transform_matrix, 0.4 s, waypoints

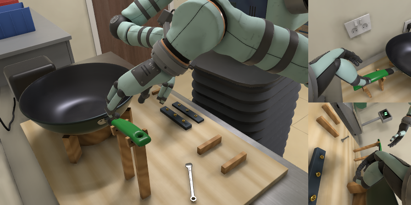R 406 -19 952, 46 -8 -88, 64 72 27, 0, tips 15 33 90, 16 43 91, 5 37 60. L 603 122 1114, -5 -45 -89, -99 11 0, 46, tips 12 -10 105, 18 -69 105, 3 -69 105. Base. Camera 831 484 1397, -52 -65 -56, -75 66 -7
right matrix: -0.615 0.640 0.460 0.406 0.690 0.720 -0.079 -0.019 -0.382 0.268 -0.885 0.952; gripper: 0.000; thumb: 0.015 0.033 0.090; index: 0.016 0.043 0.091; middle: 0.005 0.037 0.060
left matrix: -0.093 -0.994 -0.048 0.603 -0.887 0.105 -0.451 0.122 0.453 0.001 -0.891 1.114; gripper: 0.046; thumb: 0.012 -0.010 0.105; index: 0.018 -0.069 0.105; middle: 0.003 -0.069 0.105
base: 0.000 0.000 0.000

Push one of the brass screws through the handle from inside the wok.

right matrix: -0.683 0.600 0.417 0.362 0.545 0.798 -0.255 -0.048 -0.486 0.053 -0.873 0.916; gripper: 0.008; thumb: 0.015 0.025 0.090; index: 0.015 0.054 0.091; middle: 0.005 0.037 0.062
left matrix: -0.093 -0.994 -0.048 0.603 -0.887 0.105 -0.450 0.122 0.453 0.001 -0.891 1.114; thumb: 0.013 -0.009 0.105; middle: 0.004 -0.068 0.105
